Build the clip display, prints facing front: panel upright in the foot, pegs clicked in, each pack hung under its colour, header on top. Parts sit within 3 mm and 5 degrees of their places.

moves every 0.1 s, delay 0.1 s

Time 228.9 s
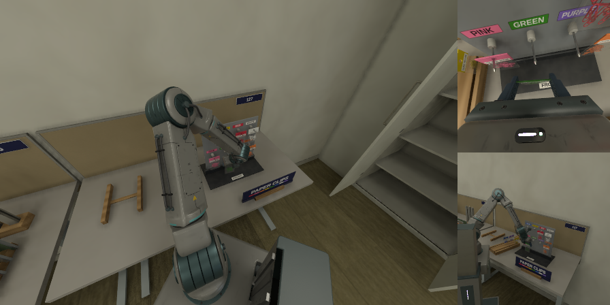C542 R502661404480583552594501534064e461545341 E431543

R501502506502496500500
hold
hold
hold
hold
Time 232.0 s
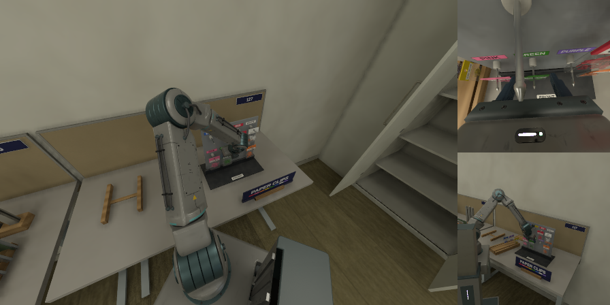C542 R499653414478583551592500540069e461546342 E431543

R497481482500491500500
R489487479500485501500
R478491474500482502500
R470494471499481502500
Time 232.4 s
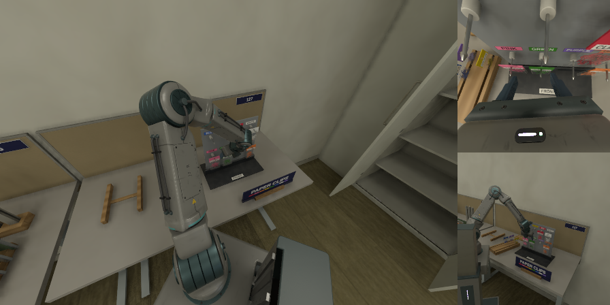C542 R498645407471583548586500551069e463540335 E431543

R463497468499480501500
R460500468499480500500
R459502470500480500500
R458503473500480499500
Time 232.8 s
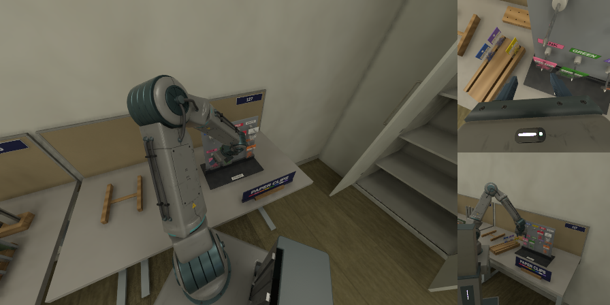C542 R481644393457583536565502576069e463534327 E431543

R459506477499481499500e489497490
R459508480499481499500e486500495
R459511486499480499500
R458512489500480499500
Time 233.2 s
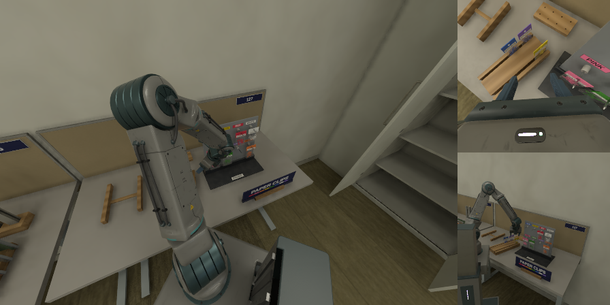C542 R463647383450584522542501591069e459532322 E431543

R458515493500481499500
R458517496500481500500
R458519498500480501500
R458521500501480502500
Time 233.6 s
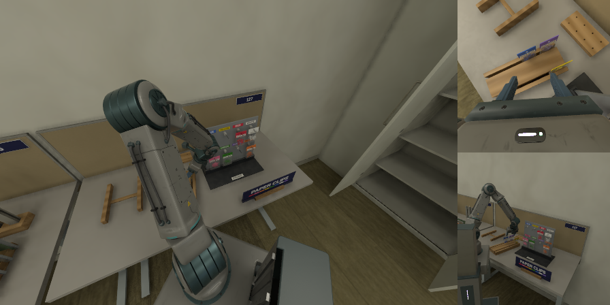C542 R445653381447584506514501599069e452536325 E431543

R461522500501482502500
R467521499501484503500e481520516
R477517499501488502500
R487512498501491501500
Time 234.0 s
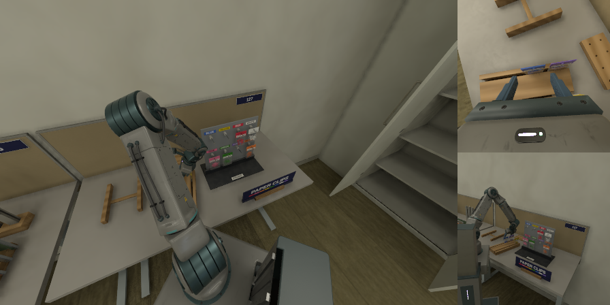C542 R430662381444583493488500599069e444544332 E431543

R495506498
R499502499
hold
hold
hold
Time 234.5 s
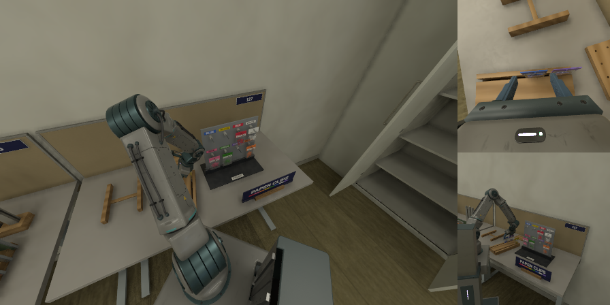C542 R428665381444583491482499598069e442547334 E431543

hold
R498505500
R494510500500499499500
R491514499
R490515498
R491515498
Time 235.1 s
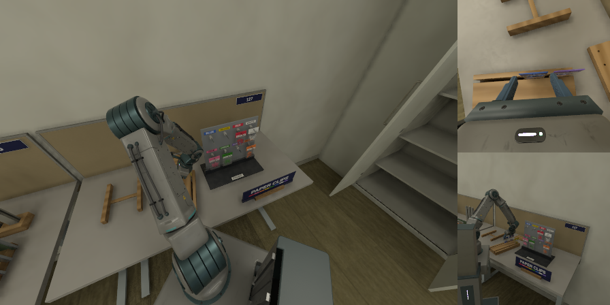C542 R425668381445583490482500598069e440549336 E431543

R492513499
R494509499
R496505499
R498503499
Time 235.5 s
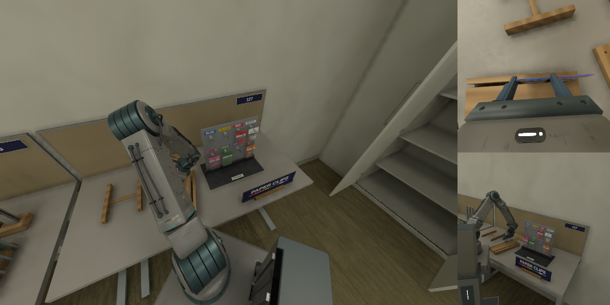C542 R422673380445583490482500598069e438552338 E431543

hold
hold
R500499500500500500497
hold
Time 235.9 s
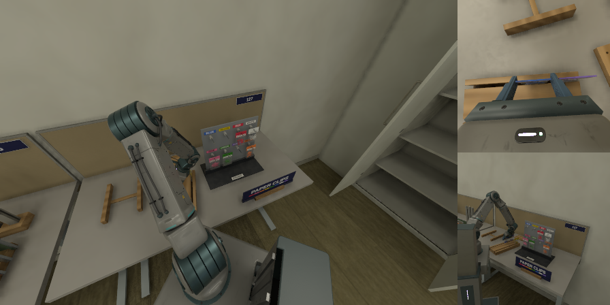C542 R422675380445583490482499598069e438553338 E431543

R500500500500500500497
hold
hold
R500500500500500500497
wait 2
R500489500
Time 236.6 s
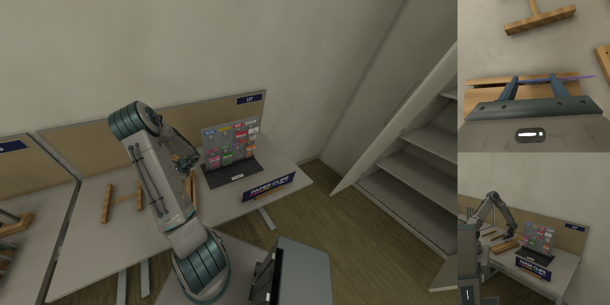C542 R421674380445583490482499598064e438553338 E431543

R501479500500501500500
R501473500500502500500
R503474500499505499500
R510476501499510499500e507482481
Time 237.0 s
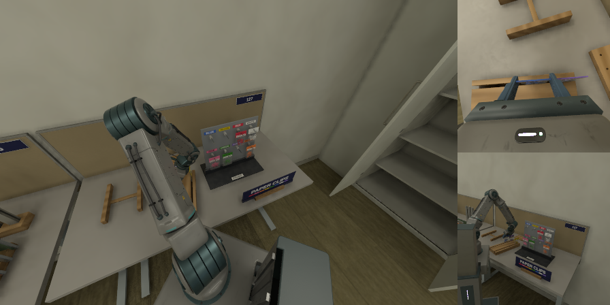C542 R422669380445583491483499598064e439548334 E431543

R519477501499515498500e510481480
R527477501499518498500e514480481
R532478502498519498500
R535480503498519498500
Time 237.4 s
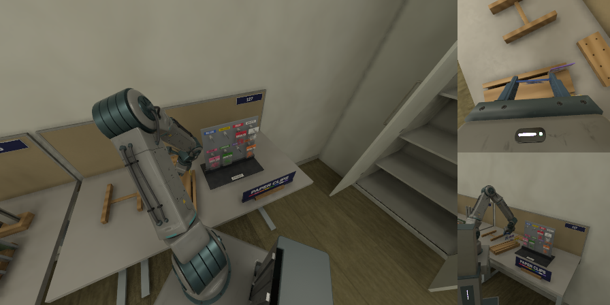C542 R429657380446584501503501600064e444540326 E431543

R536481504499519497500
R537481505499519498500
R537481506500519499500
R538481509500520500500
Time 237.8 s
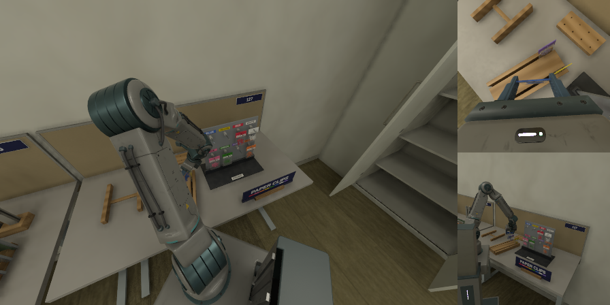C542 R442650381450586512527502596064e452533319 E431543

R537481510501519500500
R538482511501519501500
R537482512501519501500
R537483513502519501500
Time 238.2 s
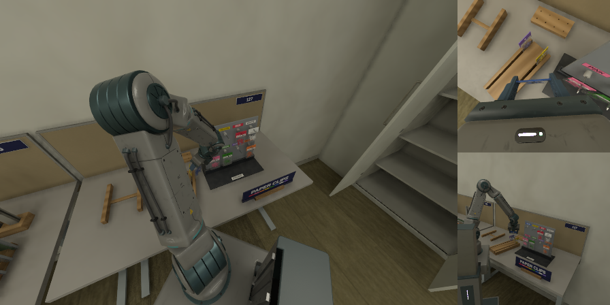C542 R460641385456585528556502583064e459528313 E431543

R536483514503519501500
R534484515503520501500e506497493
R531485516502519501500e503498494
R524488515502518501500
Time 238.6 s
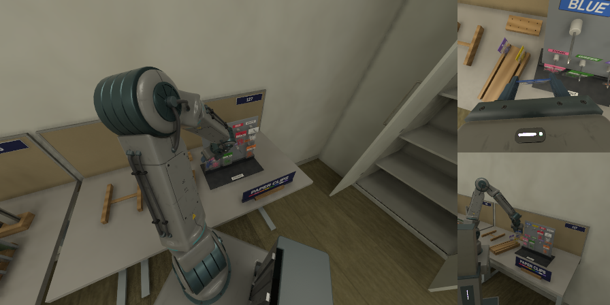C542 R476634391465583543577501563064e464526309 E431543

R518490514502516501500
R509493511501513500500
R503496508500509499500
hold
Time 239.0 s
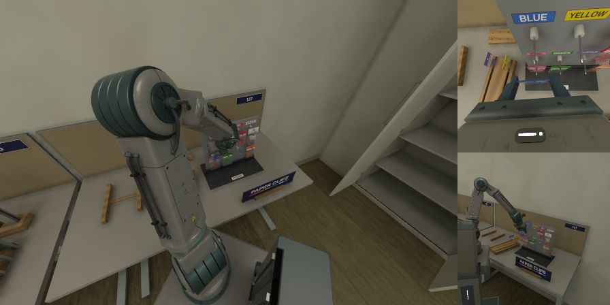C542 R483629396474582551589500546064e464525307 E431543

R500499502
hold
hold
hold
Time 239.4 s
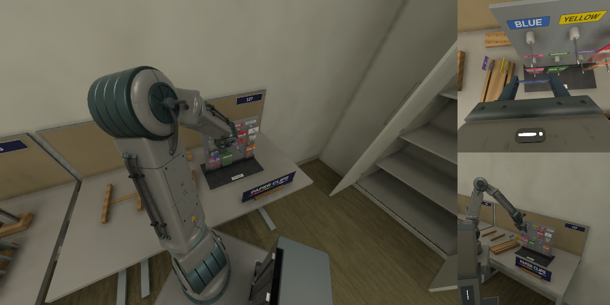C542 R484629398477582552591500540064e464525307 E431543

hold
R499498501
R498495504
R497492507499501500500
R497491508498501499500
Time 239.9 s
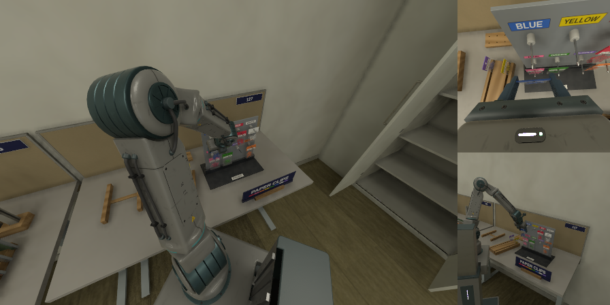C542 R483628398477582552591500540064e464525306 E431543

R495493510
R495496510
R495498511
R495499511
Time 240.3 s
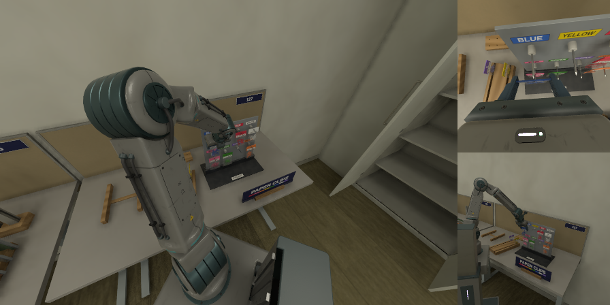C542 R482625402478583551592500540064e462526308 E431543

R495499512
R495500511
R496501510
R496501508
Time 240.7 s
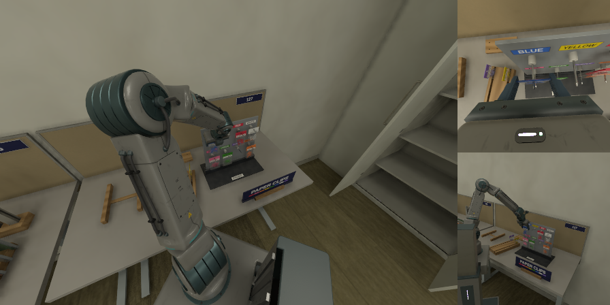C542 R480625407478583551592500540064e459528311 E431543

hold
R499500501
hold
R500500500
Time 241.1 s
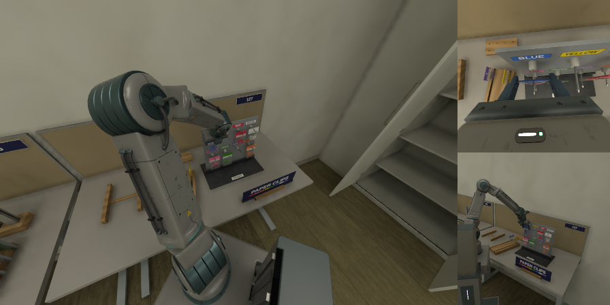C542 R479625409478583551592500540064e458529313 E431543

hold
hold
R500500500500500500505
hold
hold
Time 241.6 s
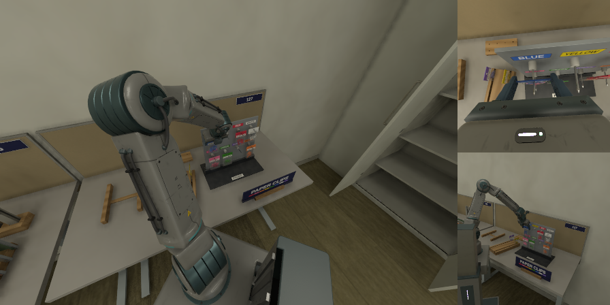C542 R479625409478583551592500540069e458529313 E431543

hold
hold
hold
hold
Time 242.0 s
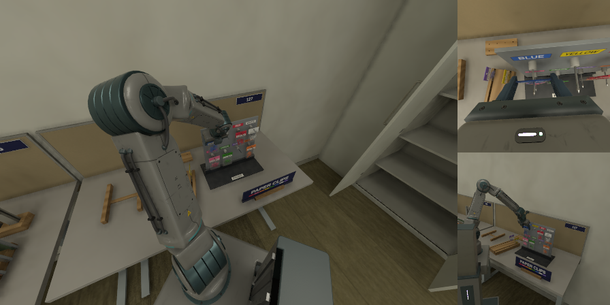C542 R479625409478583551592500540069e458529313 E431543

hold
R503490493
R506479487
R508471482e514487470
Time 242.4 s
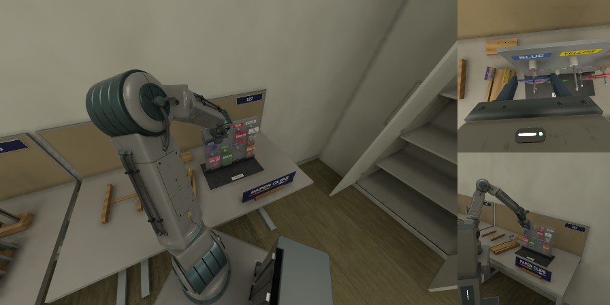C542 R480623407478583551592500540069e459528311 E431543

R508471481499502500500
R507475481499507502500
R507481482499512505500
R506489485499513506500
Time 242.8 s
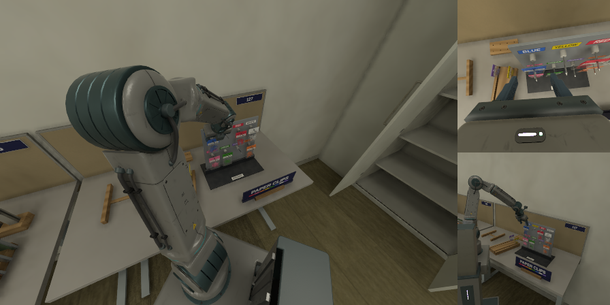C542 R482612401479583552593501536069e467522297 E431543

R503496490499512505500
R501500494498511504500e538498484
R501500495498511504500e523500490
R499502495498513503500e510500492
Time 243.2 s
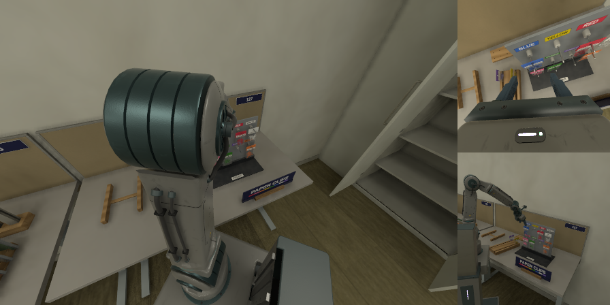C542 R483609396483582554598510517069e483520287 E431543

R497504495498515503500e503500494
R497506496497517504500
R495508497496517503500
R493511499496517502500
